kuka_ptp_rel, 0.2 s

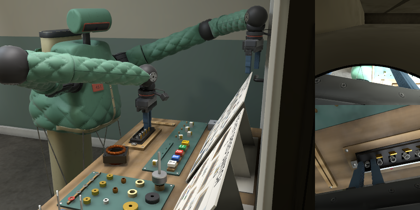R joints 120 53 -115 133 -78 78 -118, 557 -193 33, 0 0 -100, 23 -97 0, 16. L joints 115 29 -99 78 -70 98 -131, 881 125 246, 0 0 -100, 0 -100 0, 110. Torso joints 486. Camera 1260 -1222 491, -51 81 -29, 85 53 -1

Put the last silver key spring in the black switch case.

R: PTP_REL {A1 -0.06, A2 -0.03, A3 -0.04, A4 -0.08, A5 -0.06, A6 -0.04, A7 -0.05}
R: GRIP(26.1)
